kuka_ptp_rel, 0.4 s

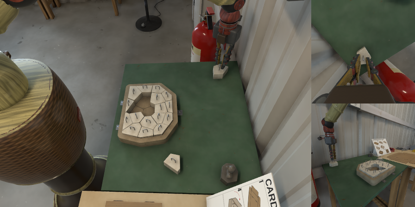R joints -7 61 20 44 0 55 147, 818 98 76, 0 0 -100, -64 77 0, 18. Torso joints 418. Base. Camera 436 -567 780, 7 60 -80, 97 -23 -9

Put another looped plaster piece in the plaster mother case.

PTP_REL {A1 -0.06, A2 2.10, A3 -0.18, A4 -1.18, A5 -0.07, A6 -0.59, A7 0.17}
GRIP(0.0)
